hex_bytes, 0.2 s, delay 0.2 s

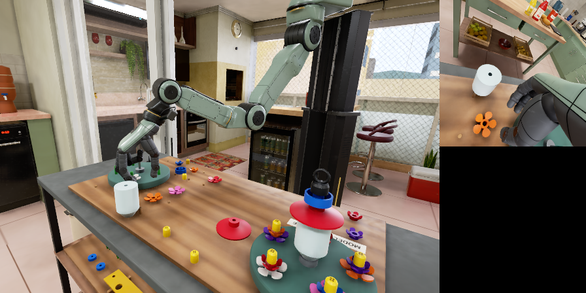R -224 262 613, 16 99 6, -92 17 -35, 41, tips 20 26 149, 31 86 150, 9 86 150, -13 49 79. Base. Camera 345, 1 26 96, 100 -3 0

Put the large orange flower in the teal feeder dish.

8637AB83C7FE85D9DFA5D800800800800800800800800800800800800800800800
